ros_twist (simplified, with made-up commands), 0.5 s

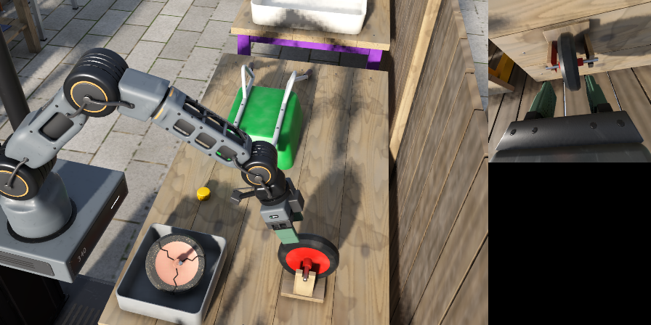R 640 78 183, 40 2 -92, -6 100 0, 52. Camera 722 -634 1026, -19 71 -68, 96 27 1

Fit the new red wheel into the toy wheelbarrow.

twist: {linear: {x: 0.016, y: 0.004, z: -0.029}, angular: {x: 0.00, y: -0.01, z: 0.00}}
gripper: {position: 0.052}
